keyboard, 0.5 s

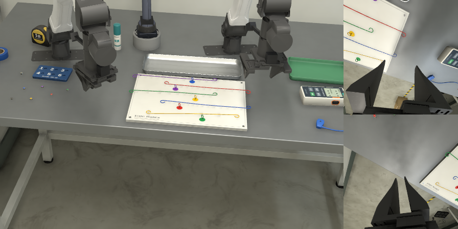R -208 813 1206, -1 100 0, 77 1 64, 19. L 282 804 1280, -2 100 -5, 99 3 10, 75. Camera 1714, 2 60 80, 100 -3 0

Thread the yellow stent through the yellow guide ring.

R> d63 f9 s3 k2 q19
